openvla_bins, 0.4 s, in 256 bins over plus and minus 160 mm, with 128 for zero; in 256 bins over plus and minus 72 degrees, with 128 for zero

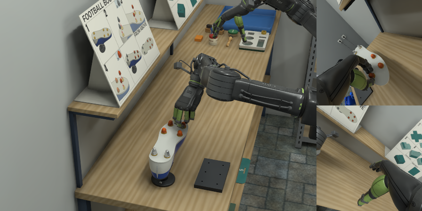R 275 -263 1900, 0 87 49, -92 -19 34, 96, tips 15 -12 123, 21 106 124, 4 106 125, -13 107 122, -28 104 102. L 90 61 1770, 0 87 49, 58 -40 71, 19, tips 15 -30 124, 24 -63 125, 7 -64 125, -10 -40 66, -21 -39 60. Base. Camera 1074, 0 -87 -49

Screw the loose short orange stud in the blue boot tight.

128 128 128 128 128 128 255 128 128 128 128 128 128 128 128 128 128 128 128 128 128 128 128 129 128 128 129 129 27 127 125 128 128 131 128 128 132 128 128 128 128 128 128 128 128 128 128
